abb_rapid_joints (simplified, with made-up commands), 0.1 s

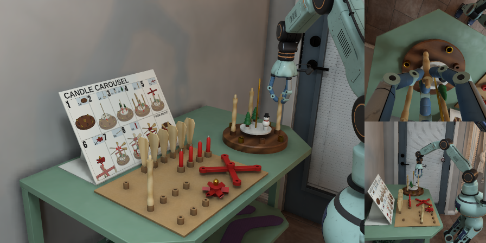R joints 43 35 80 7 60 -131, 413 -390 988, 1 1 -100, 10 99 2, 11, tips 0 -11 146, 14 8 146, -12 7 146. Torso joints 277. Base. Camera -200 1002 1436, 58 -74 -35, -79 -62 2
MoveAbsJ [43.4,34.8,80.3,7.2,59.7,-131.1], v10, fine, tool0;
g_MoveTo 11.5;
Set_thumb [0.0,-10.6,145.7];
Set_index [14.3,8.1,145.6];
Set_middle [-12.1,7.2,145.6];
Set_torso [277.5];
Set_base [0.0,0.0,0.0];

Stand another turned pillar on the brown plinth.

MoveAbsJ [43.4,34.8,80.4,7.2,59.7,-131.1], v10, fine, tool0;
g_MoveTo 13.9;
Set_thumb [0.0,-12.9,145.7];
Set_index [16.4,9.1,145.7];
Set_middle [-14.2,8.3,145.7];
